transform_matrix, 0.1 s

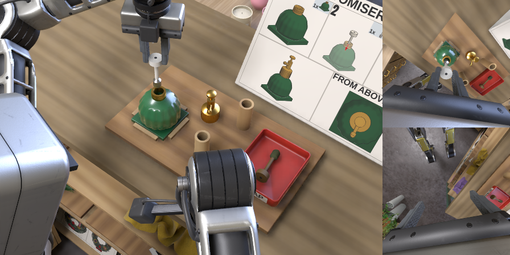R 341 19 261, 0 0 -100, 0 100 0, 110. L 315 476 212, 0 0 -100, 95 -30 0, 27. Camera 267 -225 883, 11 60 -79, 99 -16 1
right matrix: -1.000 0.000 0.000 0.341 0.000 1.000 0.000 0.019 0.000 0.000 -1.000 0.261; gripper: 0.110
left matrix: 0.304 0.953 -0.001 0.315 0.953 -0.304 0.000 0.476 0.000 -0.001 -1.000 0.212; gripper: 0.027

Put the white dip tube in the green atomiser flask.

right matrix: -1.000 -0.001 0.000 0.341 -0.001 1.000 0.000 0.019 0.000 0.000 -1.000 0.261
left matrix: 0.305 0.953 -0.001 0.316 0.953 -0.305 0.000 0.475 0.000 -0.001 -1.000 0.206; gripper: 0.017
